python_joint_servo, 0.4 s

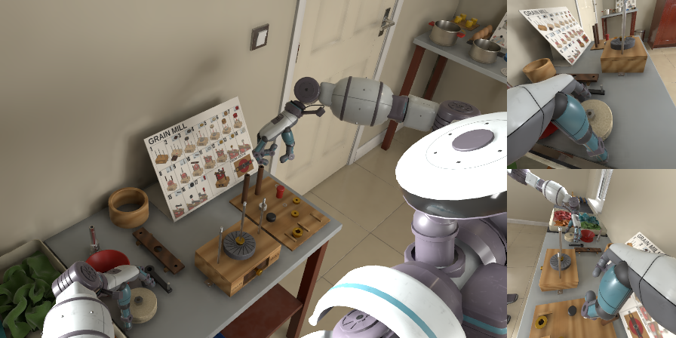R joints 93 63 -77 92 117 -66 -36, 677 -301 1002, -26 14 -95, 48 88 0, 22, tips 24 28 134, 25 87 136, 9 54 93. L joints 66 51 -61 84 104 -60 -40, 667 241 789, -29 -18 -94, -50 87 -1, 119, tips 21 14 152, 30 -129 154, 5 -130 155. Torso joints 496. Base. Camera -22 675 1992, 47 -59 -65, -72 -69 11
right.servo_j([1.617, 1.094, -1.339, 1.600, 2.046, -1.153, -0.630])
right.gripper.move(0.022)
right.move_thumb(0.024, 0.028, 0.134)
right.move_index(0.025, 0.087, 0.136)
right.move_middle(0.009, 0.054, 0.093)
left.servo_j([1.149, 0.892, -1.065, 1.463, 1.815, -1.044, -0.695])
left.gripper.move(0.119)
left.move_thumb(0.021, 0.014, 0.152)
left.move_index(0.030, -0.129, 0.154)
left.move_middle(0.005, -0.130, 0.155)
torso.move(0.496)
base.move(0.000, 0.000, 0.000)

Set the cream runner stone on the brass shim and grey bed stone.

left.servo_j([1.149, 0.893, -1.065, 1.463, 1.814, -1.044, -0.694])
left.gripper.move(0.098)
left.move_thumb(0.021, 0.000, 0.153)
left.move_index(0.030, -0.113, 0.155)
left.move_middle(0.005, -0.118, 0.155)
